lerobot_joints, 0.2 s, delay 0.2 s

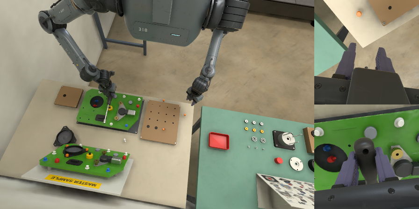R joints -11 60 -46 117 -45 -51 102, 173 -286 115, 1 0 -100, -7 100 0, 33. L joints -51 9 -1 126 -17 -74 -21, 130 241 142, 0 0 -100, -71 -71 0, 39. Torso joints 728. Base. Camera 633 49 1135, -40 -2 -92, -16 98 5
{"right_j1.pos": -10.6, "right_j2.pos": 59.9, "right_j3.pos": -46.2, "right_j4.pos": 117.1, "right_j5.pos": -45.4, "right_j6.pos": -51.2, "right_j7.pos": 101.6, "right_grip.pos": 35, "left_j1.pos": -51.5, "left_j2.pos": 8.8, "left_j3.pos": -0.9, "left_j4.pos": 126.4, "left_j5.pos": -17.2, "left_j6.pos": -73.6, "left_j7.pos": -20.9, "left_grip.pos": 42, "t1.pos": 727.9, "forward.pos": 0.0, "left.pos": 0.0, "turn_left.pos": 0.0}

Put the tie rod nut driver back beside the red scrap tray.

{"right_j1.pos": -6.0, "right_j2.pos": 56.4, "right_j3.pos": -44.7, "right_j4.pos": 115.2, "right_j5.pos": -54.5, "right_j6.pos": -51.3, "right_j7.pos": 106.0, "right_grip.pos": 1, "left_j1.pos": -51.4, "left_j2.pos": 8.7, "left_j3.pos": -0.8, "left_j4.pos": 126.2, "left_j5.pos": -17.3, "left_j6.pos": -73.6, "left_j7.pos": -21.0, "left_grip.pos": 42, "t1.pos": 728.4, "forward.pos": 0.1, "left.pos": -0.2, "turn_left.pos": 0.0}
